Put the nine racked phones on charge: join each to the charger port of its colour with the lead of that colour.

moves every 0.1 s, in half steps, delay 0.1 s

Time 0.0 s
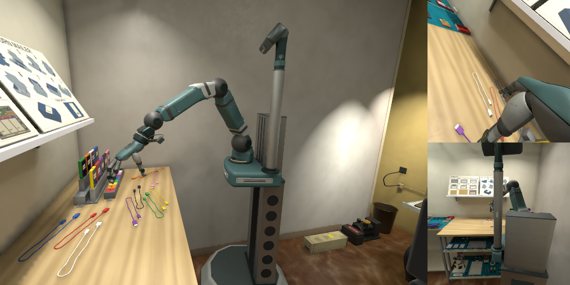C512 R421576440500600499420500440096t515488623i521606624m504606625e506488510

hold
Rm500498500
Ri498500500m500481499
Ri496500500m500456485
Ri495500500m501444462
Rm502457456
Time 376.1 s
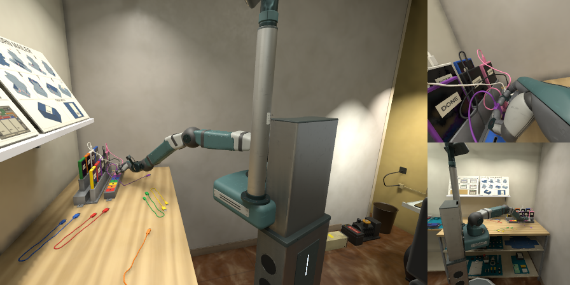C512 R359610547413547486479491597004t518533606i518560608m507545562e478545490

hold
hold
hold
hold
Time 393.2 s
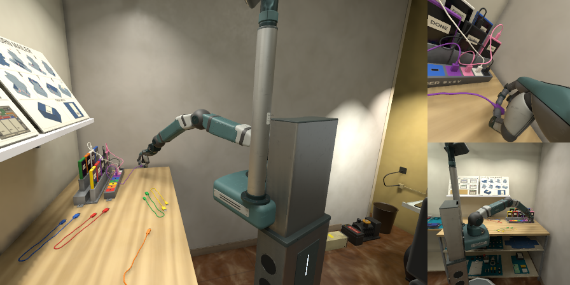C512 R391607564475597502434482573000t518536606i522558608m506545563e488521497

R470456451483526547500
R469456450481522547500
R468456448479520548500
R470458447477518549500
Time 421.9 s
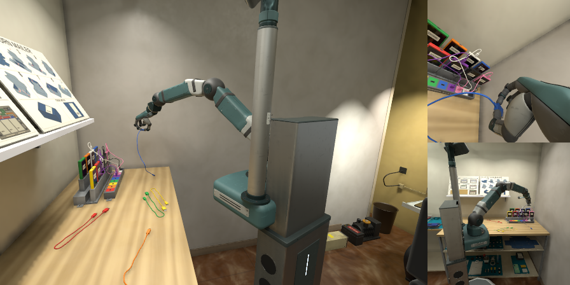C512 R399552555495596527408485536003t517534606i521560607m507545563e501490484

R482586457477526536500t503513493
R485582465475528537500
R486578473473528537500
R484570478472526540500
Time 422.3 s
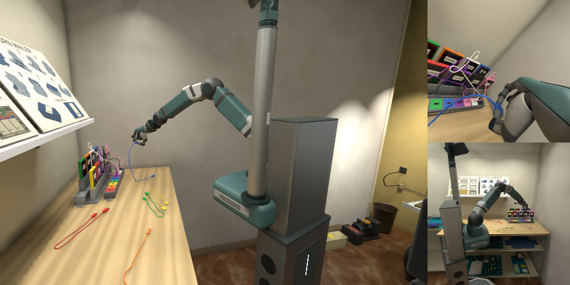C512 R394571546473595514423470556003t518534606i521560607m507545563e499491482

R481566483472526540500
R478560487472524540500
R475556490470522541500
R471554491469520539500
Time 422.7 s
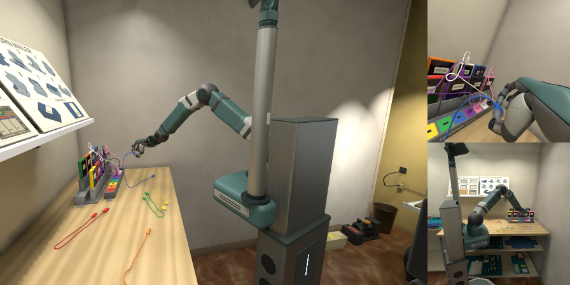C512 R389585541448585502445465576003t518534606i521560607m507545563e494497484

R466550495467518539500
R463548498468518541500
R463546498468516541500
R463542498467514539500
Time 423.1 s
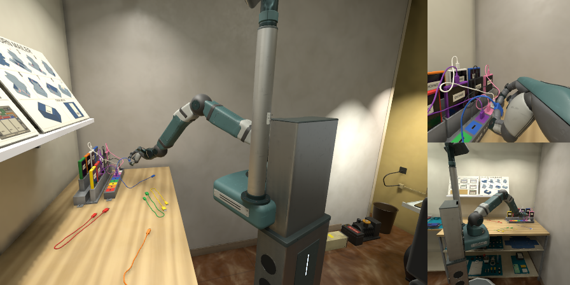C512 R381595540425565492467472590003t518534606i521560607m507545563e487510487

R461540499467512538500
R459540498472508534500
R456538497480504526500
R458530496488500515500
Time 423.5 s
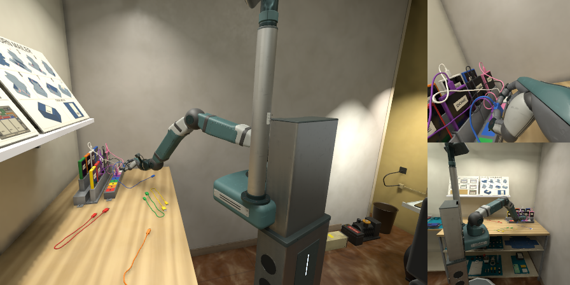C512 R371604539408538486481488597003t518534606i521560607m507545563e479530488

R463524497494498506500
R467518497t503514493
R471516498500498500500
R482508498
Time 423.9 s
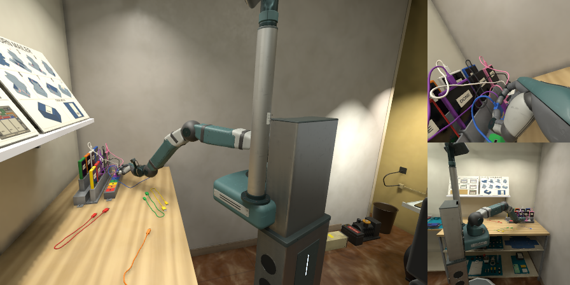C512 R362609537407533484480492598003t518534606i521560607m507545563e477541487

R496502499
hold
hold
hold
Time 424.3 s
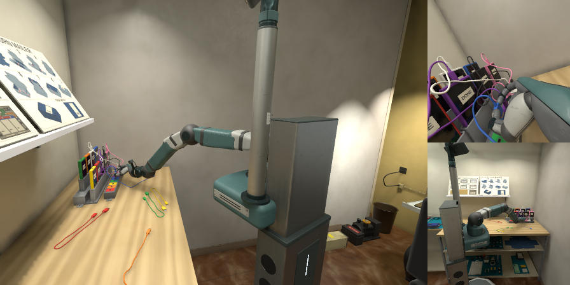C512 R361610537407533483480492598003t518534606i521560607m507545563e476542487

R500500500
hold
hold
hold
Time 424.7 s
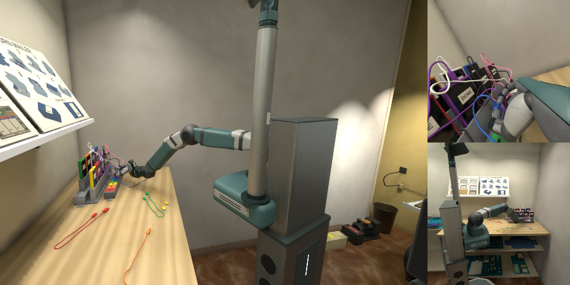C512 R361610537407533483480491598003t518534606i521560607m507545563e476542487

hold
hold
hold
Rt504514493
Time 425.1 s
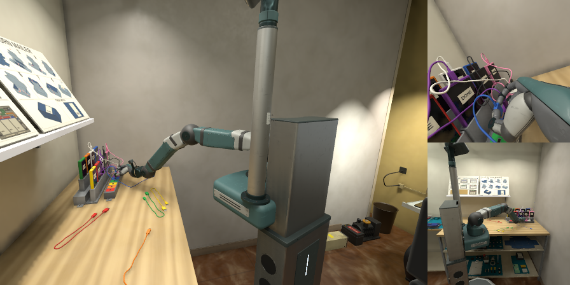C512 R361610537407533483480491598003t518534606i521560607m507545563e476542487

hold
hold
hold
hold
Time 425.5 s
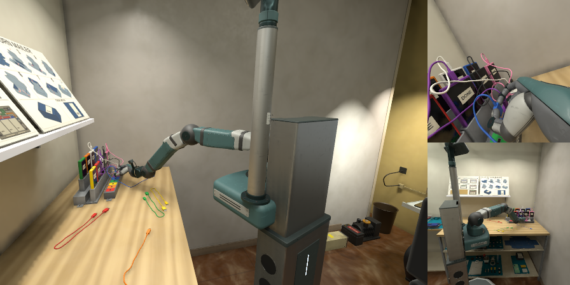C512 R361610537407533483480491598003t520534606i521560607m507545563e476542487

hold
hold
hold
R500506500490502497500t502516491i500485491
R500510500482504496500t503520488i501482488
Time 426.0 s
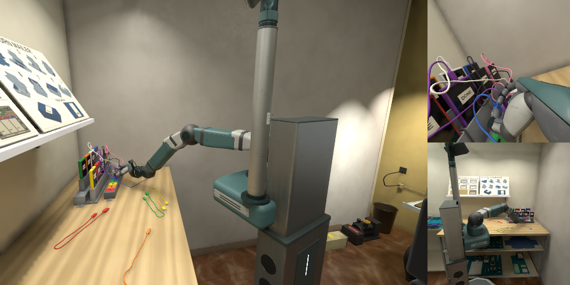C512 R361610537407533483480491598003t520534606i521560607m507545563e476542487

R500512500486502497500
R500514500t503521488i503481488
R500514500t502521487
R500512500
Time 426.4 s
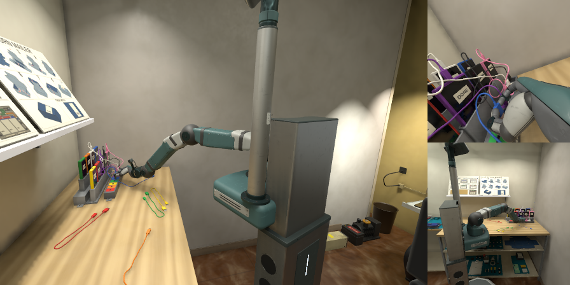C512 R361613537407533482481500598004t521534607i518560607m507545563e476543487

R499516498
R499520498
R501516497
R504512499
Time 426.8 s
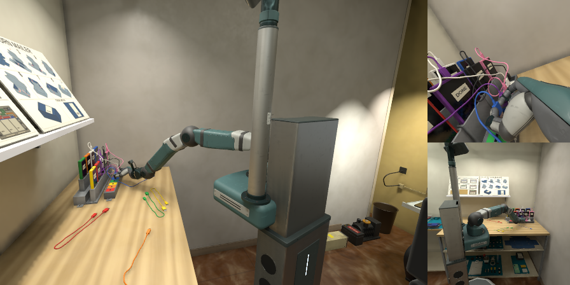C512 R361614537407533482481500598003t523534607i518560607m507545563e476544487

R503510501
R499508503
R496508499
R497508497
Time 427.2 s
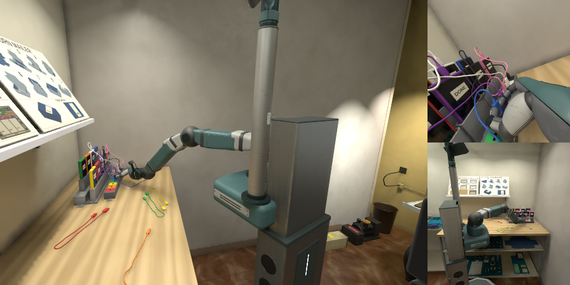C512 R361614537407533482481500598003t524534607i518560607m507545563e476544487

Rt497521488i504481488
R499508498
hold
hold
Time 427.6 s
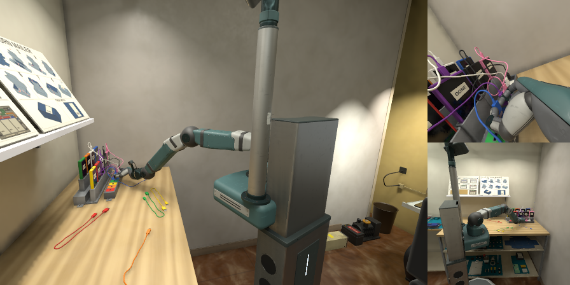C512 R361614537407533482481500598003t523534607i518560608m507545563e476544487

hold
R500502500t497519488i504481488
R500498500
R500496500508498504500i504482488
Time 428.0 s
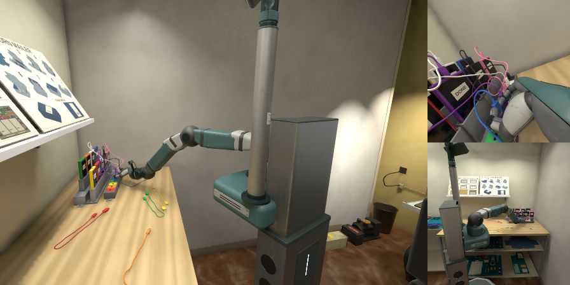C512 R361614537408533482481500598003t522534607i518560608m507545563e476544487

R501496502517498507500t497518489
R501496502520498510500
R500496500520498508500
R500498500512498504500
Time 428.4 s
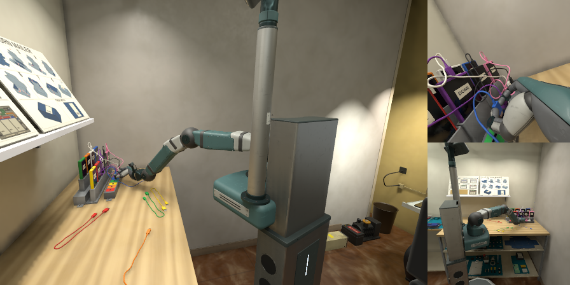C512 R361613537406531484479486597003t521534607i518560608m507545563e476546487

R500498500503500503500
hold
hold
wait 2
Rt498517489i504483488
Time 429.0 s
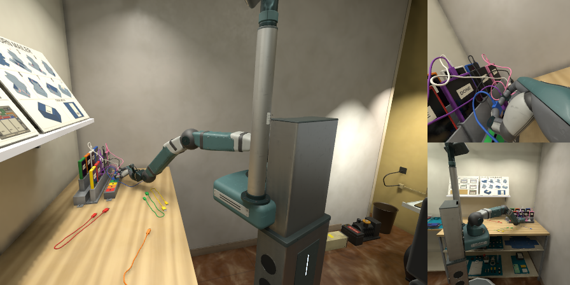C512 R361613537406530485479485597003t521534607i518560608m506545563e476547487

hold
hold
R500500500490502497500
R500498500483502495500
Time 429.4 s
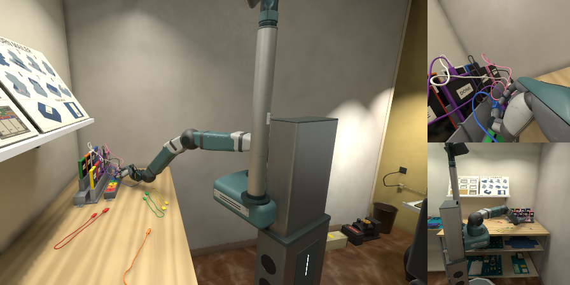C512 R361613537406530484480487597003t520534607i518560608m507545563e476546487

R502496499489502498500
R502500499
R500502500
R498506501
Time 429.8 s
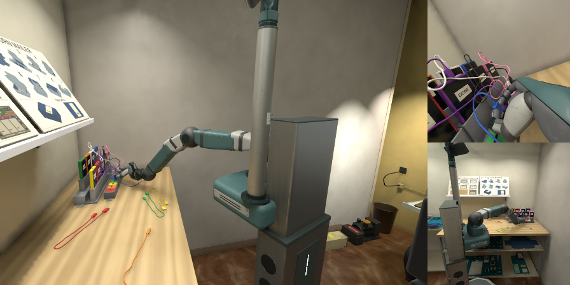C512 R361613537406530483480493598004t519534607i518560608m507545563e476545487

R500506500
R500508500t499517489
R500508500
R500510500
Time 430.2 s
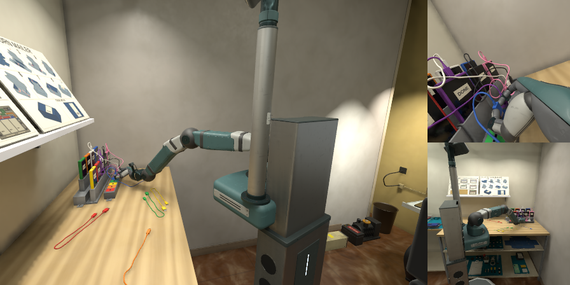C512 R361613537406530483480492598004t519534607i518560608m507545563e476546487

R500512500497500499500
R499514498
hold
hold
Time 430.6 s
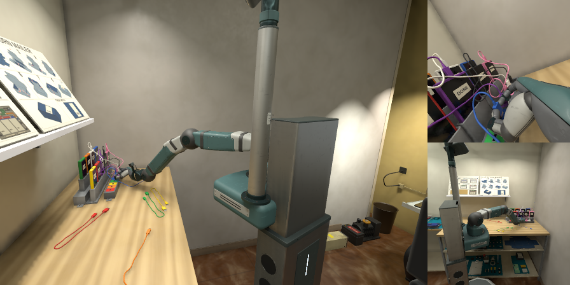C512 R361614537406530483480493598004t519533607i518560607m506545563e476547487

hold
R500516500t499521487i504480486
R500518500t499522486i505479485
R497520499
R497520499
R498524501
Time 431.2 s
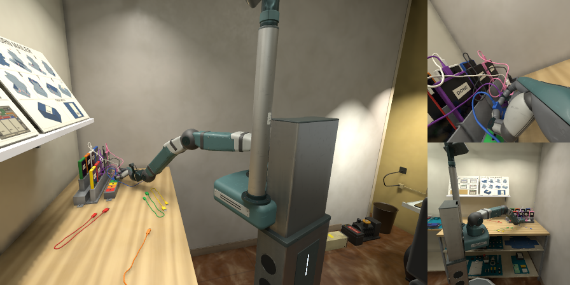C512 R361614537406530483480493598004t519533607i519560608m506545563e476548487

R498526501
Rt502523485i504480486
hold
hold
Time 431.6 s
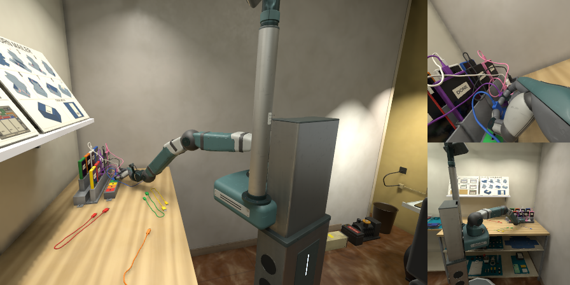C512 R361615537406530483480493598004t519533607i519560607m507545563e476549487

hold
R496520499
R496522499
R497524499
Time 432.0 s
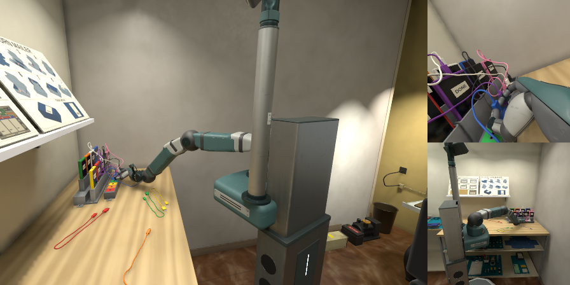C512 R361615537406530483480493598004t520533607i519560607m506544563e476549487

R497526497
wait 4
R496526499
hold
hold
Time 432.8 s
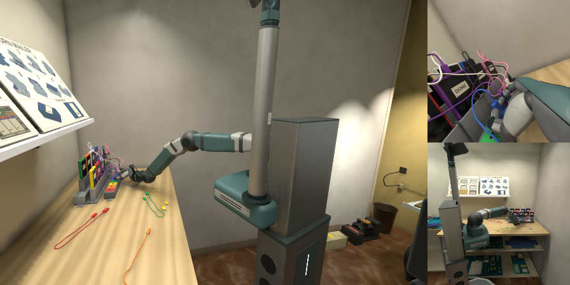C512 R361615537406530484480492598004t520534607i519560607m506544563e476550487

R497514499
R500504500t500518490i502484491
R500502500t500506497i501494497
Rt500499500i500501500
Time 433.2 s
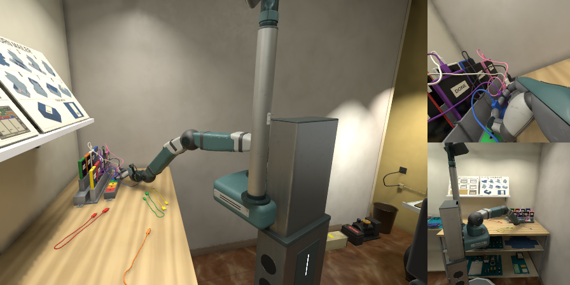C512 R361615537406531483480493598004t520533607i520560608m506544563e476547487

Rt500496501i499503500
Ri499504500
hold
Rt500499499
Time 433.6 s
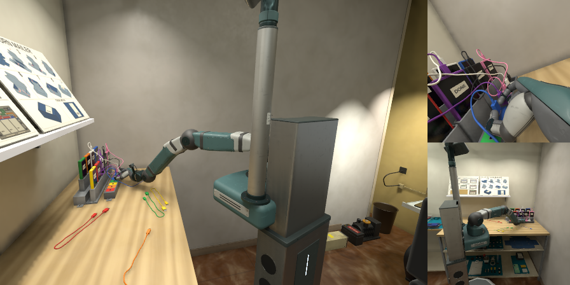C512 R361615538406531483480493598009t520530608i519563608m506544563e476548487

Rt500500499
R499498498
R499490498
R497478499
R497470499m500499502
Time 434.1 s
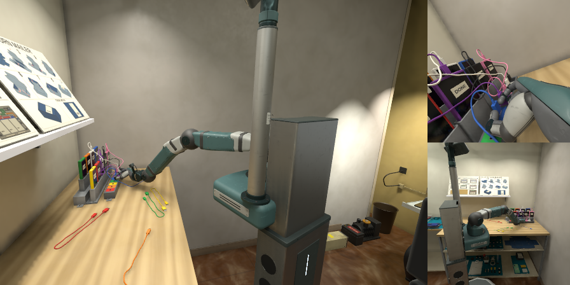C512 R361615538406531483480494598009t520530607i519564608m506544563e476547487

R497472499
Rt498500500i499500500m500499506
Rm500500506
R500502500m500500506
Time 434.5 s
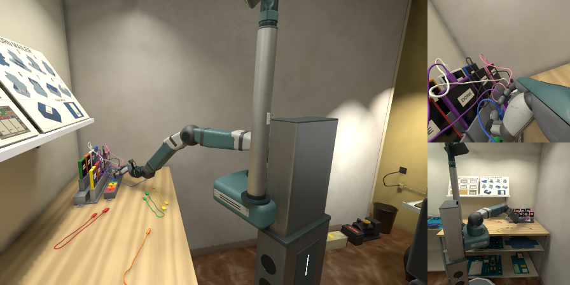C512 R360610537406531483480494598009t520530607i518564608m506543567e476542487

Rt498505499i500495500m500500506
hold
Rt499505500
Ri500495500
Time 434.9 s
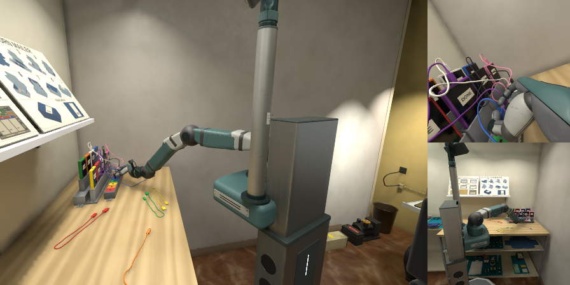C512 R360610537406530483480494598003t517534606i518560608m507543574e476543487

Ri500495500
Rt500498500
Rt500496500i500495500
Ri500495500
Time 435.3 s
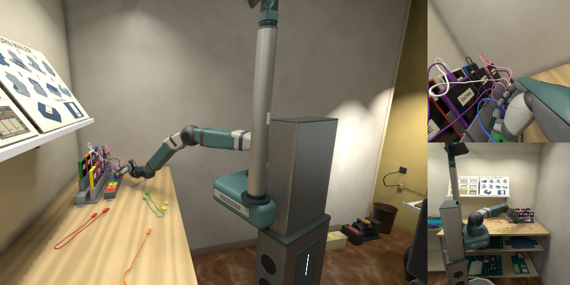C512 R360610537406530483480494598000t517535607i519555608m507543574e476543487

R500500500i501495499
Ri501495499
Rt501503499i501498499
Rt501510496i501493496m500500498
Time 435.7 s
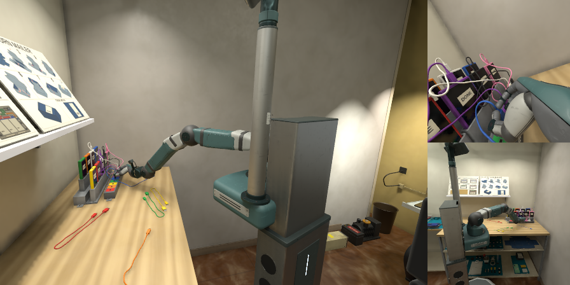C512 R360610537406530483480494598000t517532607i519550608m507543574e476543487

Rt500505500i500498499m500501500
R500500500t500505501
R500506500t501505498i500496497
R500514500t501511494i502489492m500500497
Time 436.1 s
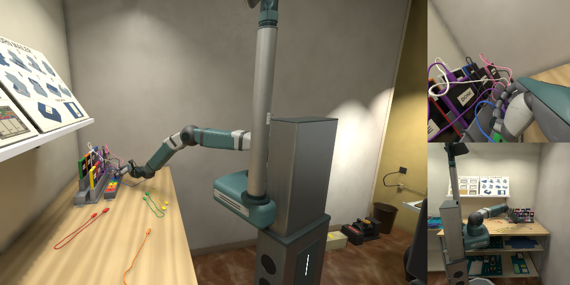C512 R360610537406530483480493598000t518536607i520549608m507544574e476543487

R500520500t501512492i503488491
R500526500t501513492i503488491m500500497
R502534499t501514492i503487490m500500497
R502540499t501516491i503485489m500500497
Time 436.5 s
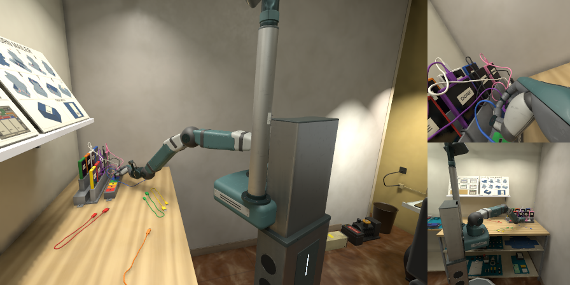C512 R360611537406529483480493598000t519538605i520547606m507544571e476546487

R501540497t502518489i504484487m500500497
R501538497499500496500m500500497
Rm500500497
Rm500500497
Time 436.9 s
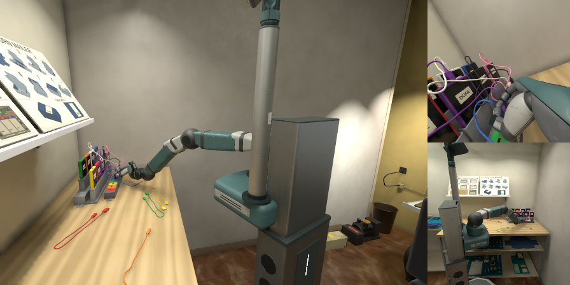C512 R360611538406529483480492598000t519538605i520548606m507544567e476547487

R503536497m500500497
hold
Rm500501498
R503530497
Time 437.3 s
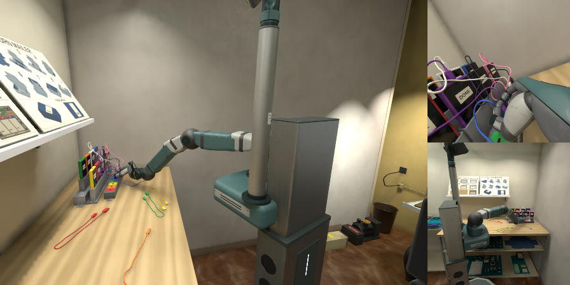C512 R360611538406529483480492598000t519539605i520548606m507544564e476547487

R504518499
R502506499
R502498499
R502494499t501515491i503486489m500500501
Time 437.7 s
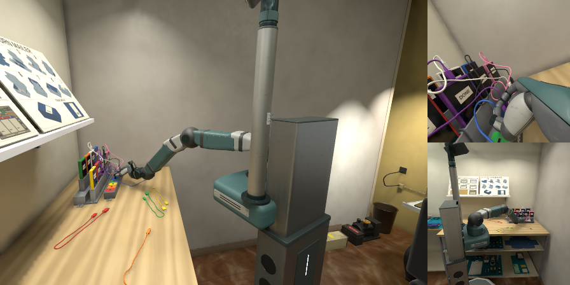C512 R360611538406531483480493598000t519539605i520548606m507545563e476545487

Rt500506497i501498496m500500502
Rt499495501i499512500m500499506
Rt499491501i498517501m499499510
Rt499488502i497517502
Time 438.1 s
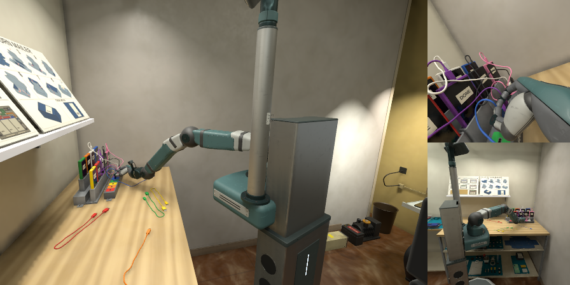C512 R360611538406531483480493598000t518536605i519557606m507544568e476544487

Rt499491502i498509502m500500506
Rt500497501i499502501m500500502
R500500500i500499500m500500501
R510492503t500497499i500503499
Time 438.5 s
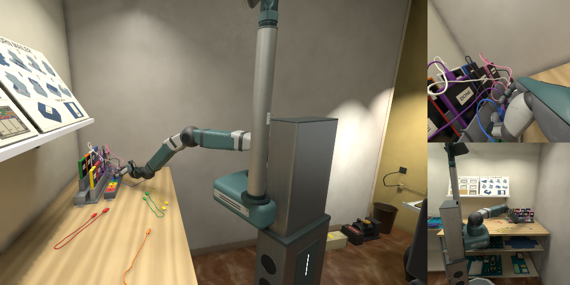C512 R360611538406531483480493598011t518528607i518565608m506544574e476544487

R530482506500502500500
R548472508502504499500i499503500
R559468511503504497500
R567472516508504487500t500502500i500498500
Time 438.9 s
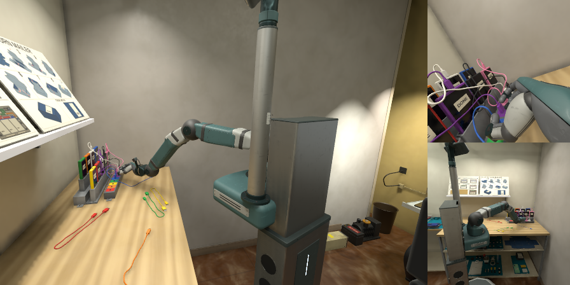C512 R369605540406532486483492598016t518525606i517569608m506544574e479532489

R579478525516502473500t500508498i501493497m500500498
R589484528523500464500t500503499i501497499m500499500
R594486530525498457500t500508497i501492497m500500498
R596490529525494453500t500499501i500499501m500500501
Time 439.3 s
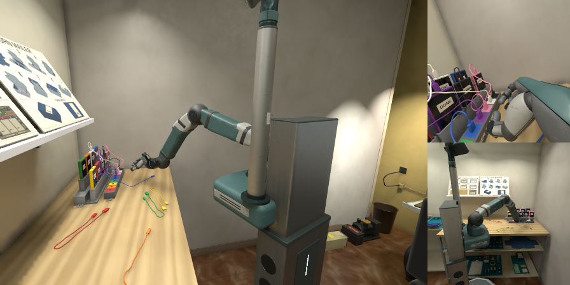C512 R385603545414551492481483597009t517530605i518564606m506543573e484519490

R599490526525492451500t501504499i501494499m500500498
R600490523524490449500t500496502i499504502m500500502
R599490520522486449500
R598492518520484450500i499505502
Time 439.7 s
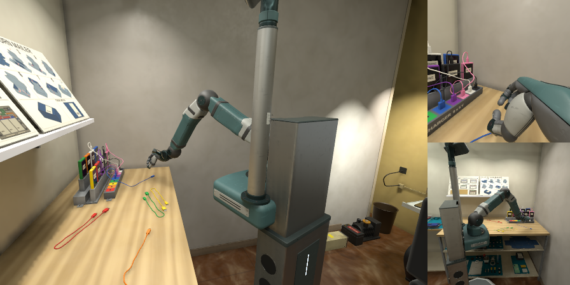C512 R410601551441581500465475590008t518530606i518564607m506543574e497500491

R599494515518482449500
R600494511516478450500
R598492505514476450500
R597492503510474452500
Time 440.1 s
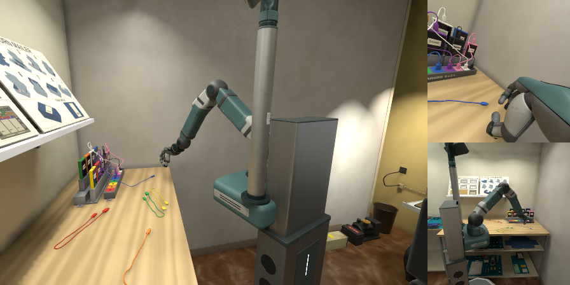C512 R430601553469595505446479582011t518528606i517566608m506543574e505492491

R598494501508472452500
R589496498506472457500
R571496498502476465500
R548498498500484477500
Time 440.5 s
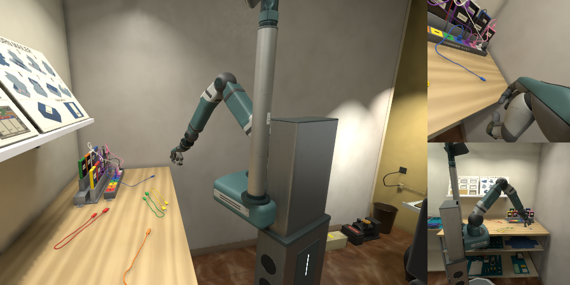C512 R452599553502600508426496567011t518528606i517566608m506543574e515483488

R523500500500492489500
hold
hold
hold
B500500496
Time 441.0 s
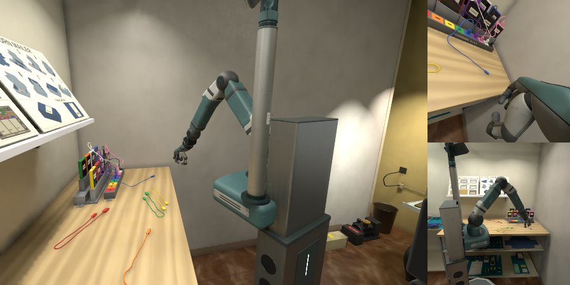C512 R455599552507599508423500564011t518528606i517566608m506543574e516482488

B500500484
B500500467
R501500502 B500500451
R503500501 B500500440
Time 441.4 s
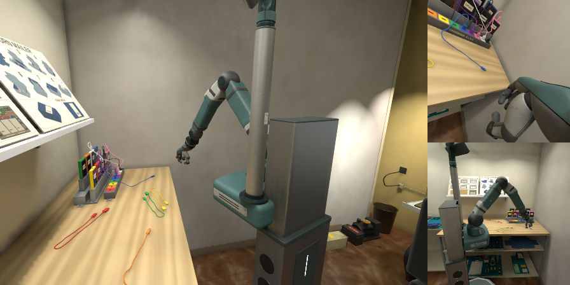C512 R460599557507599508426500568011t518528606i517566608m506543574e518482490

R503500501 B500500433
B500500433
B500500439
B500500449
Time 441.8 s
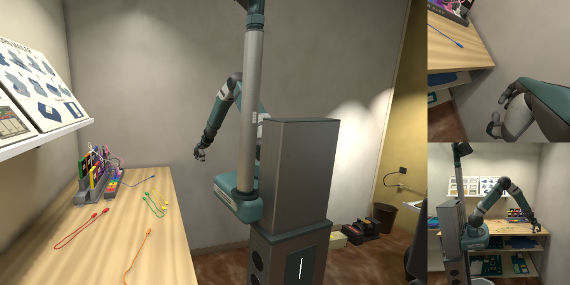C512 R489599576509599506443500582011t518528606i517566608m506543574e532482498

B500500463
R499500498 B500500479
B504500494
R497500500 B514500500
